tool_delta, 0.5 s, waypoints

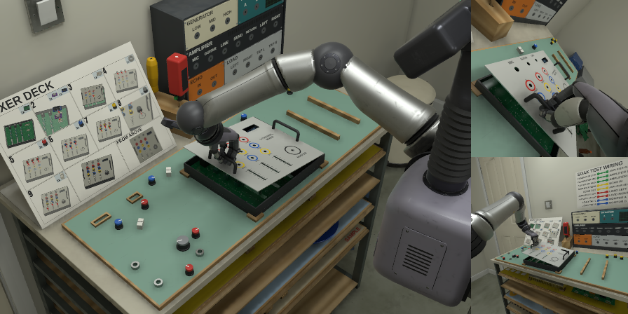R -32 856 1029, 0 100 0, 65 0 76, 0, tips 12 37 103, 17 44 106, 4 42 104, -10 40 101. Base. Camera 970, 0 64 77, 100 0 0

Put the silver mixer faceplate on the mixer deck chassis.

R502499514500500500500t503511496i499490496m500498499r500500500 B500500500
